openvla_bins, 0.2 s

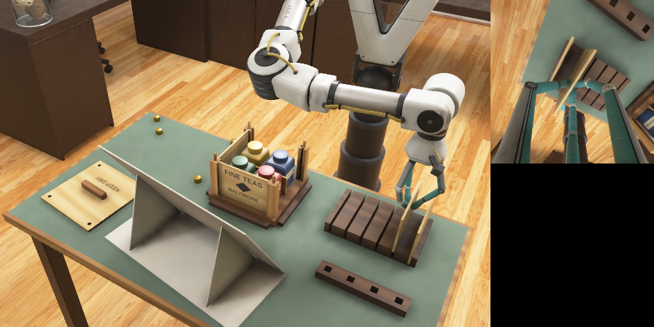R 387 95 1122, 0 78 62, -85 -33 41, 0, tips 0 -9 199, 4 4 199, -4 4 199. Base. Camera 1691, 0 -78 -62

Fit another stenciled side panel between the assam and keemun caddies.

114 104 117 128 151 146 32 128 128 128 128 128 128 128 128 128 128 128 128
